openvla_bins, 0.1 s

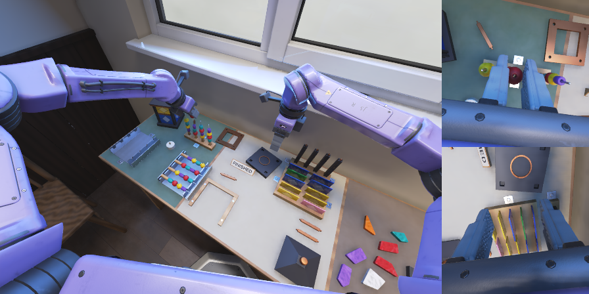R 196 -23 580, 0 62 79, 53 -66 52, 60. L -114 -138 693, 27 20 94, 85 42 -33, 21. Base. Head 7 52. Camera 625, 0 -62 -79

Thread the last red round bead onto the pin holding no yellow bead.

128 128 128 128 128 128 162 128 136 138 128 128 128 84 128 128 128 128 128
